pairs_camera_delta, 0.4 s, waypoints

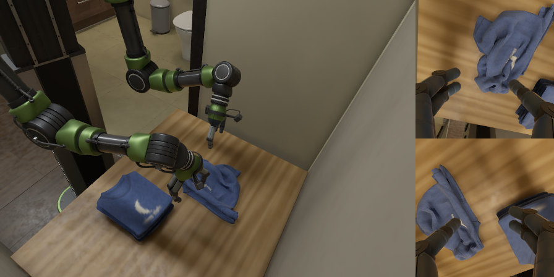R -58 163 842, -3 71 71, -84 36 -39, 72, tips 0 -45 146, 12 44 147, -12 44 146. L 26 -7 980, -6 69 72, -35 66 -67, 72, tips 0 45 145, 12 -44 146, -12 -44 146. Base. Camera 903, 9 -68 -73

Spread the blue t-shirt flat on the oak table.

R: position x=+28 y=+8 z=-5 rotation rx=-0.6 ry=-0.1 rz=-1.7 grip=+1 thumb thumb_x=+0 thumb_y=+0 thumb_z=+0 index index_x=+0 index_y=+1 index_z=+0 middle middle_x=+0 middle_y=+0 middle_z=+0 | L: position x=-27 y=-21 z=+15 rotation rx=+1.3 ry=-0.6 rz=+1.9 grip=+1 thumb thumb_x=+0 thumb_y=+0 thumb_z=+0 index index_x=+0 index_y=+0 index_z=+0 middle middle_x=+0 middle_y=+0 middle_z=+0
